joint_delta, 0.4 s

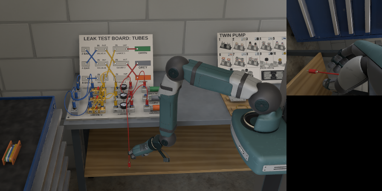R joints 31 77 105 -52 -50, 500 -285 652, 7 -58 -81, 99 11 1, 26, tips 15 27 124, 24 67 126, 6 68 125. Torso joints 661. Base. Camera 568 1035 1797, -6 -85 -52, -100 7 0

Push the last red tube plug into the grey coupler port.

R499511481508501501t500500500i500500500m501501500 B500500500
